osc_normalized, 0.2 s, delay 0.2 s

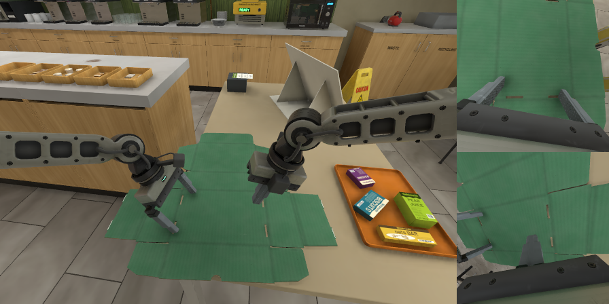R 415 -70 852, 0 30 -95, 0 -95 -30, 0. L 426 120 797, -10 -47 -88, -97 24 -2, 110. Base. Head 0 40. Camera 124 0 1240, 77 0 -64, 0 -100 0

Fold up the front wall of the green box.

[0.003, 0.001, 0.002, 0.000, 0.000, 0.000, 0.96, 0.000, 0.000, 0.000, 0.000, 0.000, 0.000, -1.00, 0.000, 0.000, 0.000, 0.000, 0.000]
